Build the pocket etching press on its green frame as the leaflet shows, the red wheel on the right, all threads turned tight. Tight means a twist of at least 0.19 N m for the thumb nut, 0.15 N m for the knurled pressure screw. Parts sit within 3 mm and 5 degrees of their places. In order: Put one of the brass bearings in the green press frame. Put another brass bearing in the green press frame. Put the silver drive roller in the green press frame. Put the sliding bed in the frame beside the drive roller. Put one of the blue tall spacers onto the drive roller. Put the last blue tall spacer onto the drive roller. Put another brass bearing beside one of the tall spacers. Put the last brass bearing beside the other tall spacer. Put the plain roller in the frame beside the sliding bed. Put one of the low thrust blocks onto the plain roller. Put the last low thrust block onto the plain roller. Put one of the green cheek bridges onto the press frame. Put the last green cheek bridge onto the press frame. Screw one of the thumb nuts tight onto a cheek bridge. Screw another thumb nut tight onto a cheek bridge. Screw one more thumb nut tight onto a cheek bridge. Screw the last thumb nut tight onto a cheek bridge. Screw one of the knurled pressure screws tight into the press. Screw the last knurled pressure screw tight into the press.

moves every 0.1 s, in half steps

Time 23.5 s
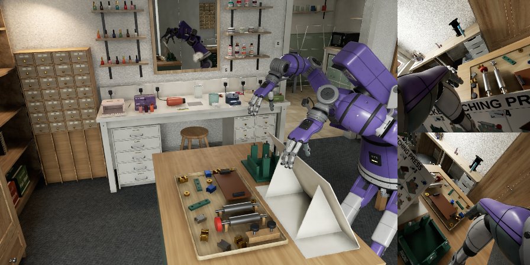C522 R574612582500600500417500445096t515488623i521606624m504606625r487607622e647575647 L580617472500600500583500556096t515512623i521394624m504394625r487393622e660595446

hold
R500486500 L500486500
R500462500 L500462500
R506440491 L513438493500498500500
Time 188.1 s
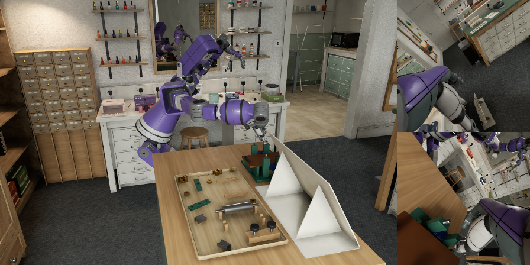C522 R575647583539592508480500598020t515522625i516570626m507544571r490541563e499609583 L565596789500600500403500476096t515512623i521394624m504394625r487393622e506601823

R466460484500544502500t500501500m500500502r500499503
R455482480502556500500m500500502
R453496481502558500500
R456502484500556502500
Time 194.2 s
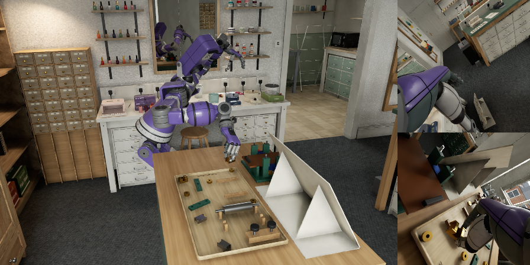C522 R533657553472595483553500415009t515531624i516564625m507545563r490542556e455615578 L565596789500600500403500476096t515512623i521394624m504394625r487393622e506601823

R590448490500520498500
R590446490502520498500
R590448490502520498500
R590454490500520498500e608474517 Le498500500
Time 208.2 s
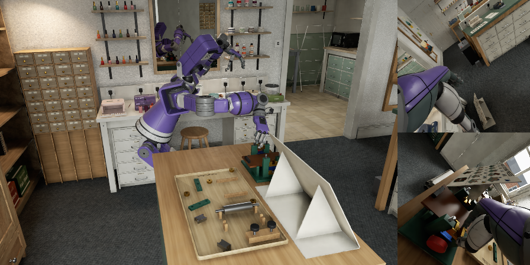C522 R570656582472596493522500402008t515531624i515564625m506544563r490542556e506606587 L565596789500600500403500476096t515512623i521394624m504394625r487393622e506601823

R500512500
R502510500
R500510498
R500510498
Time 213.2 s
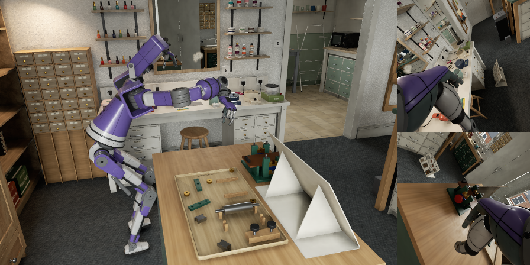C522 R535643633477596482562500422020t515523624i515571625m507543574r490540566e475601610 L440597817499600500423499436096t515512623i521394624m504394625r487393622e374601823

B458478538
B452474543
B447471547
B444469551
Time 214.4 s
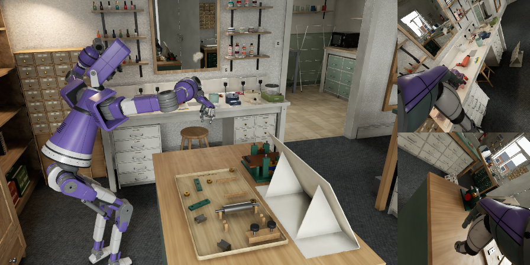C522 R507642638487596475587499451020t515523624i515571625m507543574r490540566e461601594 L349596772500600500454500411096t515512623i521394624m504394625r487393622e286601752

B488494510
hold
hold
hold
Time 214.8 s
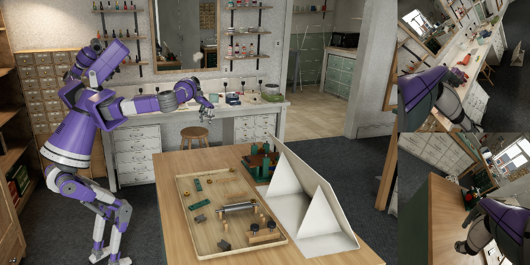C522 R507643639487596475588500452020t515523624i515571625m507543574r490540566e461601593 L347596771500600500455500411096t515512623i521394624m504394625r487393622e283601748

hold
hold
hold
hold
hold
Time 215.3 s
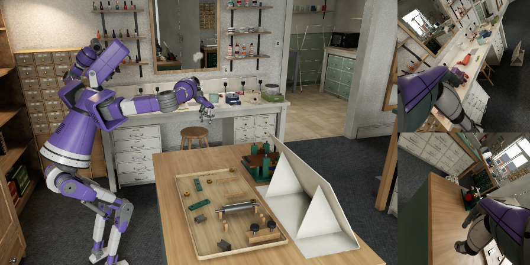C522 R507643638487596475588500452020t515523624i515571625m507543574r490540566e461601593 L347596770500600500455500411096t515512623i521394624m504394625r487393622e283601748

B499498502
B496494506
B493490510
B490485514
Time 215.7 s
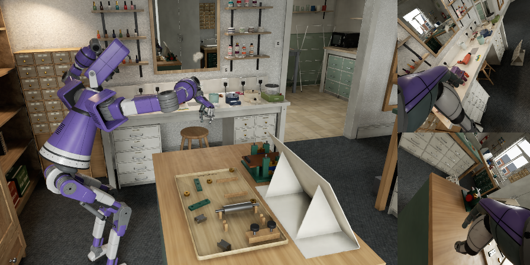C522 R507643639487596474589500453020t515523624i515571625m507543574r490540566e462601593 L346596768500600500456500410096t515512623i521394624m504394625r487393622e281601745

B487481518
B485478521
B483475524
B481471528
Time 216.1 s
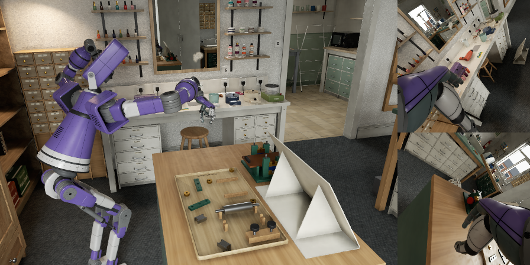C522 R508643638489596474591499459020t515523624i515571625m507543574r490540566e466601589 L339596757500600500462500408096t515512623i521394624m504394625r487393622e276601730

B480468530
B478465532
B477464534
B476463535
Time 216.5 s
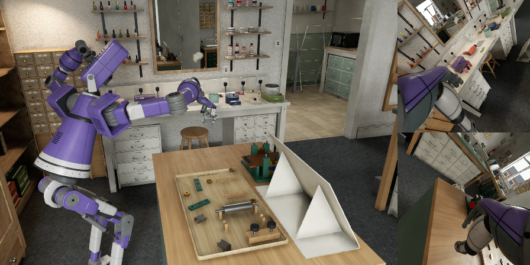C522 R511643637491596473595500468020t515523624i515571625m507543574r490540566e473601585 L331596739500600500471500404096t515512623i521394624m504394625r487393622e271601707

B475462537
B475461537
B475461537
B475461537
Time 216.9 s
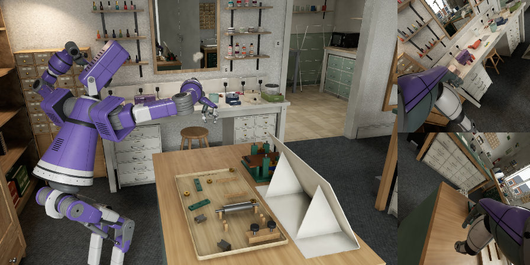C522 R513643636494596472598500479020t515523624i515571625m507543574r490540566e481601580 L323596718500600500481500402096t515512623i521394624m504394625r487393622e267601679

B476462536
B477465534
B478466532
B479468530
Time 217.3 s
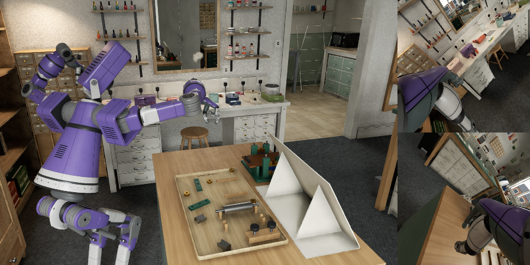C522 R515643636497596471599500489020t515523624i515571625m507543574r490540566e490601577 L317596698500600500492500400096t515512623i521394624m504394625r487393622e266601653

B481471527
B483475524
B486478522
B488482518
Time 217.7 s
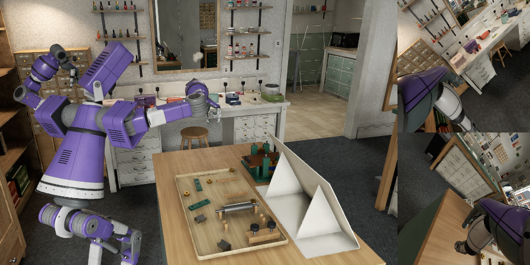C522 R517643636499596471600500496020t515523624i515571625m507543574r490540566e496601575 L315596683500600500499500400096t515512623i521394624m504394625r487393622e267601634

B490485514
B493490509
B496494506
hold
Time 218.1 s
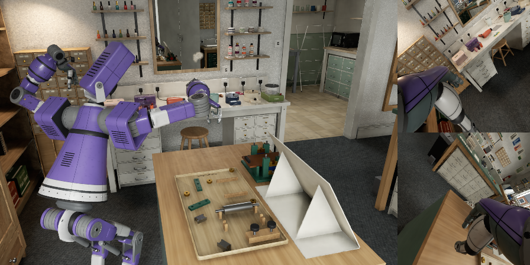C522 R518643636500596471600500500020t515523624i515571625m507543574r490540566e499601575 L314596675500600500503500400096t515512623i521394624m504394625r487393622e268601626

hold
hold
hold
hold
Ri500501500m500500501
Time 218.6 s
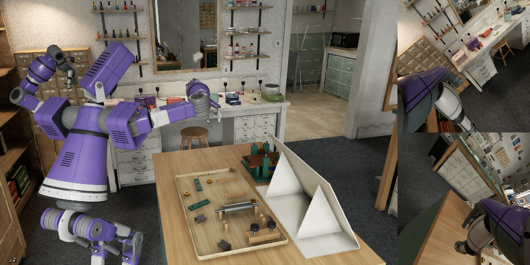C522 R518643636500596471600500500020t515523624i515571625m507543574r490540566e499601575 L314596676500600500503500400096t515512623i521394624m504394625r487393622e268601626

Rt500495501i501507501m499500507
Rt500483502i502516502m498506525
Rt500473500i505526500m498529544
Rt501472498i507525498m502551541
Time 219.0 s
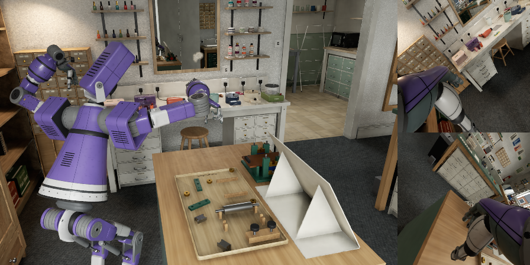C522 R518643636500596471600500500061t515501626i520595627m506558612r490540566e499601575 L314596676500600500503500400096t515512623i521394624m504394625r487393622e268601626

Ri503512498m503551523
Ri503507498m500536505
Rm500517500
hold
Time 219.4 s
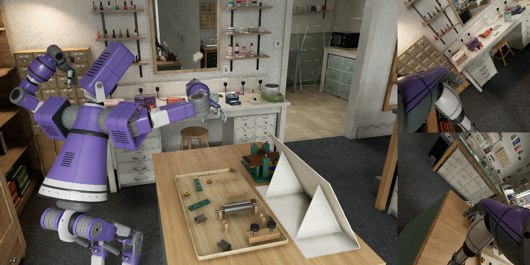C522 R518643636500596471600500500096t516489623i524603625m507605625r490540566e499601575 L314596676500600500503500400096t515512623i521394624m504394625r487393622e268601626

hold
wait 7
R501500496t500503501i500501500m500499500
R508502478500502500500t499510501i500495500m500494500
R518504458500504500500t499515501i500489500m500488500
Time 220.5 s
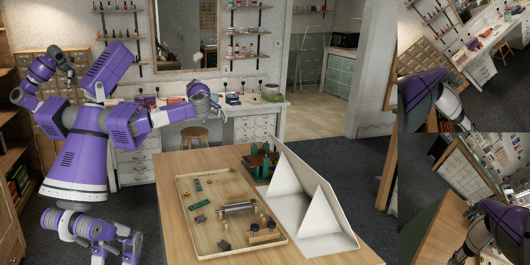C522 R519643633500596471600500499090t515495625i524599626m507602625r490540566e499601573 L314596676500600500503500400096t515512623i521394624m504394625r487393622e268601626

R529506431502506500500t500512500i500488500m500488500
R536506413502508500500t500510500i500489500m500488500
R539508402502508500500t500511500i500488500m500488500
R541508400502508500500t500514500i500488500m500488500
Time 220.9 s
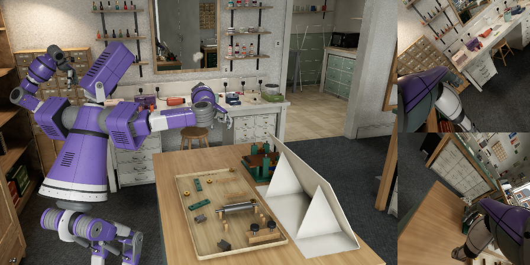C522 R527645614499596473600499494059t515511625i524583625m507585625r490540566e502606556 L314596676500600500503500400096t515512623i521394624m504394625r487393622e268601626

R539508398502510502500t500511500i500489500m500488500
R537510399500512500500t500504500i500498500m500498500
R532510398502514500500t501517497i499491499m499492498r500500498
R528510398502516500500t500501500i500498500m500496500r499500500
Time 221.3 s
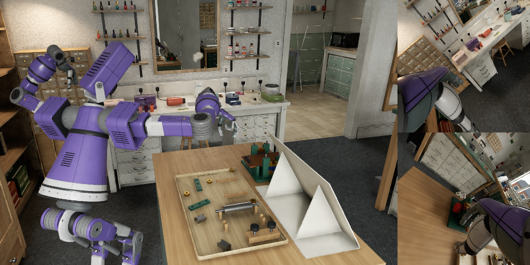C522 R534647592497597476599500484034t515525624i523573625m506575624r490540565e501612536 L314596676500600500503500400096t515512623i521394624m504394625r487393622e268601625

R524510395502518500500t501509498i500493499m500493499r500500499
R521512392504522499500t500493501i501502500m500500501r500500501
R521512394504522499500
R519512394504522499500
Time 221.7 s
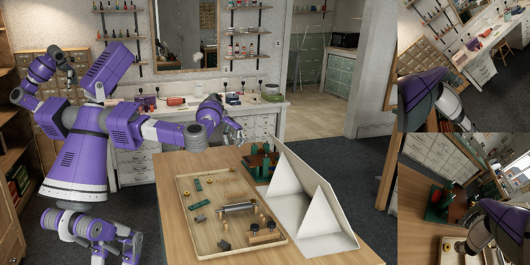C522 R539649569493598479595500469038t515521624i524574625m506574625r490540566e495618519 L314596676500600500503500400096t515512623i521394624m504394625r487393622e268601625

R517512392504524497500e459500427 Le500500500
R511510392504528497500e455480428 Le500500500
R505510393505530497500e452468434
R502510389505532497500e446464433
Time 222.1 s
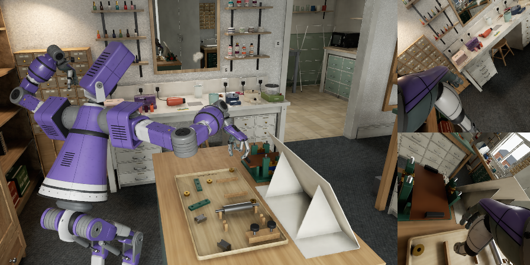C522 R540652546491598485586500450040t515519624i524574625m506574625r490540566e485615503 L314596676500600500503500400096t515512623i521394624m504394625r487393622e268601626

R501508394505532495500e446452444
R501510394505532495500e448450453
R497510394505534495500e449470457
R492510391505536495500e449494459
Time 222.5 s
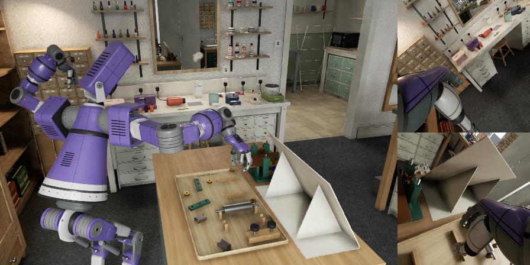C522 R540654522492599491571499429040t515519624i524574625m506574625r490540566e473606492 L314596676500600500503500400096t515512623i521394624m504394625r487393622e268601626

R488512392505538493500
R484512393505542493500
R481512394505544493500
R479512394505544493500
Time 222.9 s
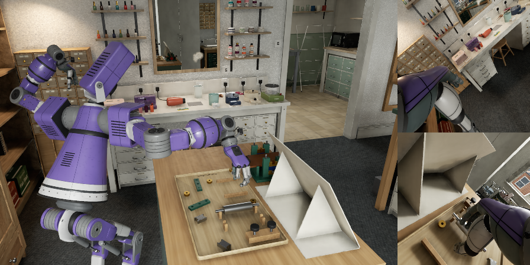C522 R537657499495600497545500411040t515519624i524574625m506574625r490540566e463607485 L314596676500600500503500400096t515512623i521394624m504394625r487393622e268601626

R480514400503540493500
R484516409503536493500e473516485
R487522435501526494500
R492522463501514496500
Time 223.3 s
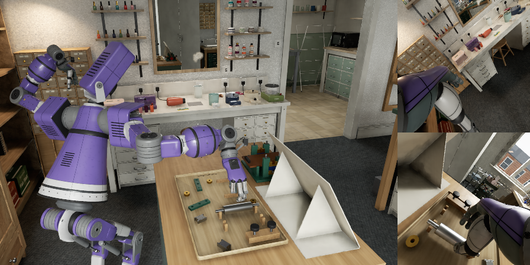C522 R533661483500600500524500403040t515519624i524574625m506574625r490540566e456610482 L314596676500600500503500400096t515512623i521394624m504394625r487393622e268601626

R497514484500506498500
hold
hold
hold
R500500500
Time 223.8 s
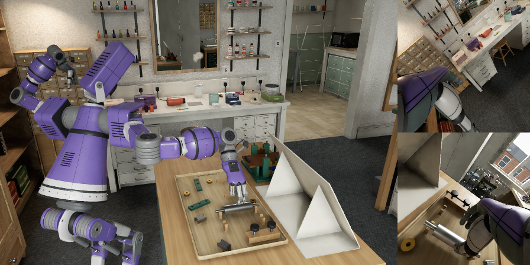C522 R533662481500600500522500402040t515519624i524574625m506574625r490540566e456611481 L314596676500600500503500400096t515512623i521394624m504394625r487393622e268601626

hold
R500508500
R500524500
R500536502
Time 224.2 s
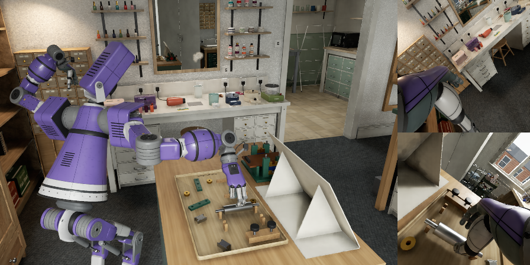C522 R533665481500600500522500402040t515519624i524574625m506574625r490540566e456612481 L314596676500600500503500400096t515512623i521394624m504394625r487393622e268601626

R500538500
R500536500
R500532500
R500522500
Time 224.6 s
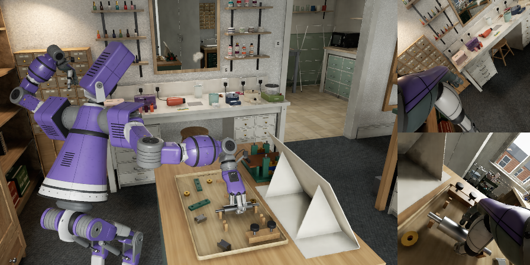C522 R533673482500600500522500402040t515519624i524574625m506574625r490540566e456614481 L314596676500600500503500400096t515512623i521394624m504394625r487393622e268601626

hold
hold
hold
Rt500506500i500496500m500495500
hold
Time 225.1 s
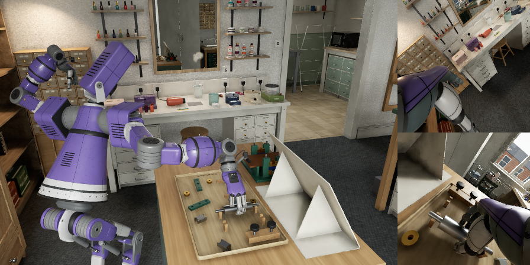C522 R533673482500600500522500403035t515522624i524572625m506571625r490540566e456615481 L314596676500600500503500400096t515512623i521394624m504394625r487393622e268601626

Rt500505500i500496500m500495500
Rt500504500i500496500m500495500
Rt500499500i500496500m500499500
Ri500496501
Rt501517496i499494499m500492497r500500499
Rt503533488i498486495m499484493r500500497
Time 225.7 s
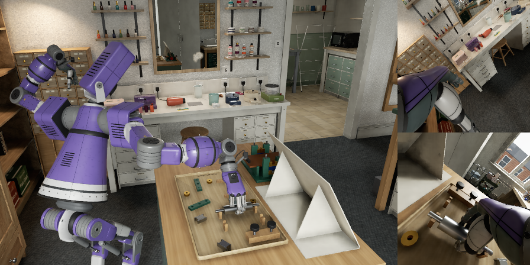C522 R533673481500600500522500402028t515525624i524568626m506568625r490540566e456615481 L314596676500600500503500400096t515512623i521394624m504394625r487393622e268601626

Rt505544480i497479492m499478490
Rt505542480r500500497
Ri497479492m500478490r500500497
hold
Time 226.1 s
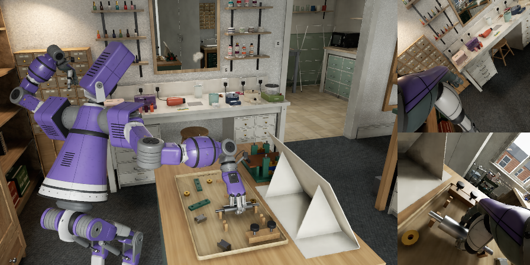C522 R533673482500600500522500403025t515527624i524567625m507567625r490540562e456615481 L314596676500600500503500400096t515512623i521394624m504394625r487393622e268601626

Rr500500497
hold
Rt504542480r500501497
R502486500
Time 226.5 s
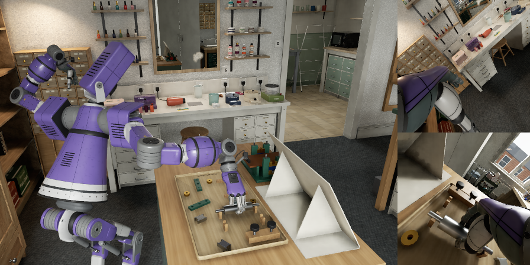C522 R533673481500600500522500402025t516527624i524567625m509567625r490540559e456615481 L314596676500600500503500400096t515512623i521394624m504394625r487393622e268601626

R502464500
R501440514500494500500r500501499
R500426539500484500500e496478499
R501432563500474500500
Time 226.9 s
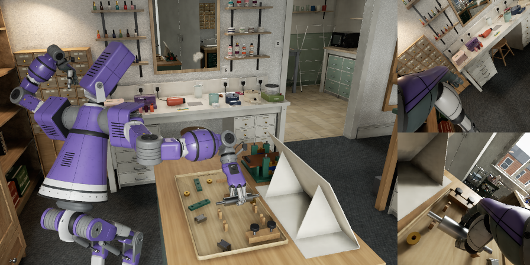C522 R533663485500600500527500404026t516527624i524567625m509567625r490542557e456611481 L314596676500600500503500400096t515512623i521394624m504394625r487393622e268601626

R501454577500468500500i497480493r500501499
R504472583500464500500
R507476584500462500500
R510478582500464500500
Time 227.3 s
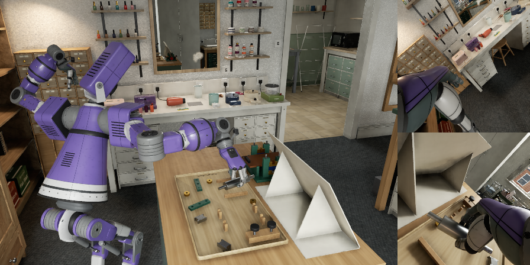C522 R534656502500600500551499414026t516527624i525567625m509567625r490543556e458608482 L314596676500600500503500400096t515512623i521394624m504394625r487393622e268601626

R514478581500464502500e525500511
R518478580502464502500
R521478575502464500500t506542479m496477490
R525476574500462500500
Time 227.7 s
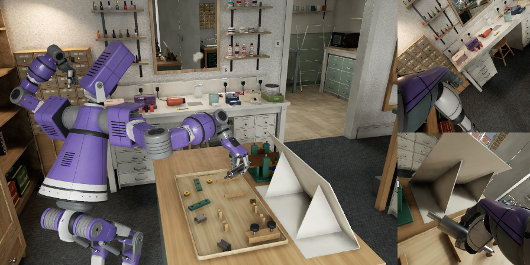C522 R538652520500600500573500431026t516527624i525567625m507567625r490543556e464608486 L314596676500600500503500400096t515512623i521394624m504394625r487393622e268601626

R529476572500462500500
R535478571502464500500m500479490
R538478568502464500500e536504525
R542478565502464498500e536508527
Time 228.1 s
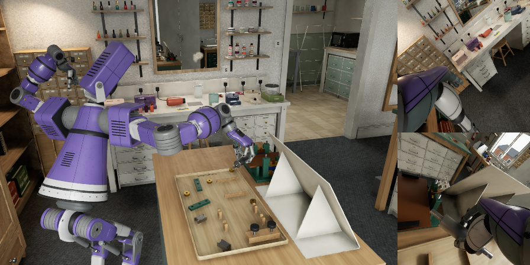C522 R546648535499600500589501454025t518527624i524568625m505566625r490543556e472607491 L314596676500600500503500400096t515512623i521394624m504394625r487393622e268601626

R543478563500464498500e537506529
R545478560500464500500t503542480
R549478561502462500500
R555478558502462498500
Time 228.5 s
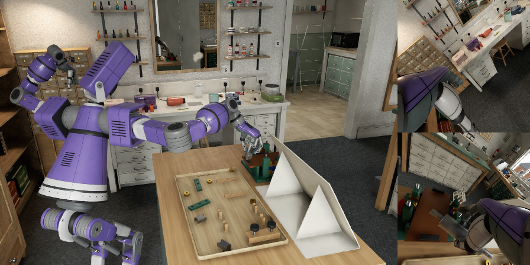C522 R556645549499600500598501481025t517527624i524568625m505566625r490543556e480608499 L314596676500600500503500400096t515512623i521394624m504394625r487393622e268601626

R558478556500464498500t502542480
R564480554500464498500
R568484554502462500500
R562500543502468500500
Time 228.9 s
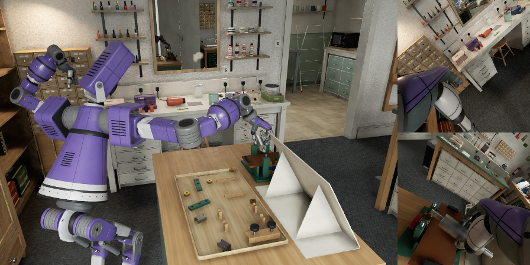C522 R570642561499600500600501509025t517527624i524568625m505566625r490543556e490608510 L314596676500600500503500400096t515512623i521394624m504394625r487393622e268601626

R547524531502476498500
R528540519500486498500
R509542506
R500532498502500498500t502542480
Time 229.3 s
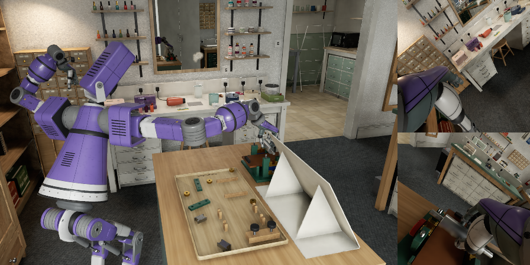C522 R577650566499600499598501521025t517527624i524568625m505566625r490543556e493610516 L314596676500600500503500400096t515512623i521394624m504394625r487393622e268601626

R497512496502500498500
hold
hold
hold
hold
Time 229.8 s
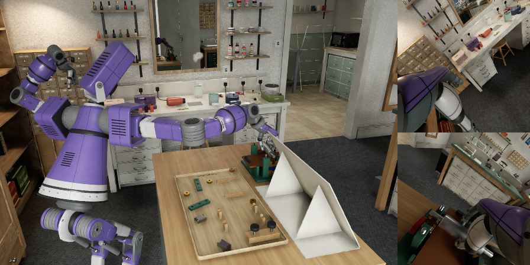C522 R577652565500600500598500521025t516527624i524568625m505567625r490543556e493610515 L314596676500600500503500400096t515512623i521394624m504394625r487393622e268601626

hold
R498492500t501542480
Re500508500
hold
hold
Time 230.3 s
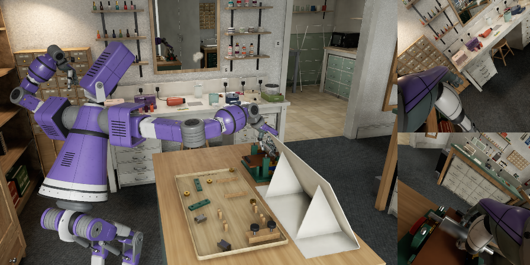C522 R577652565500600500598500521025t513527624i524567625m505568625r490543556e493611515 L314596676500600500503500400096t515512623i521394624m504394625r487393622e268601626

hold
R498496500509500502500
R496498501521498504500
R496498499523498503500
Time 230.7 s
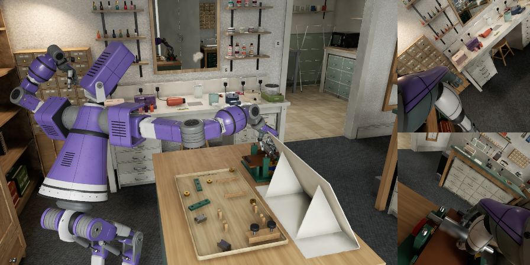C522 R577652566498600507598500522025t512527624i524567625m505568625r490543556e492611514 L314596676500600500503500400096t515512623i521394624m504394625r487393622e268601626

R498498498513500504500t506541480m500477490
R498498500
R498498502
R500500500
